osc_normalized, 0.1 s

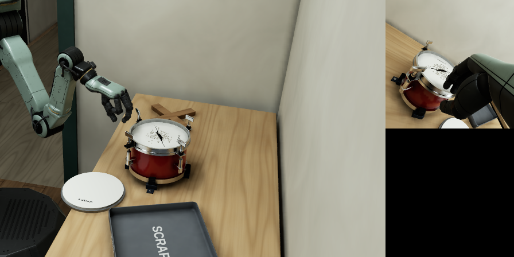R 536 -325 1000, 25 -13 -96, 86 -42 28, 26, tips 19 33 149, 31 79 150, 8 79 149, -14 49 80. Base. Camera 579 -1891 1848, 12 86 -49, 99 -9 9

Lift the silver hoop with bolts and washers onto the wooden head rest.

[0.026, 0.034, 0.046, -0.017, -0.031, 0.003, 0.53, 0.000, 0.000, 0.000, 0.000, 0.000, 0.000, 0.000, 0.000, 0.000, 0.000, 0.000, 0.000, 0.000, 0.000, 0.000]
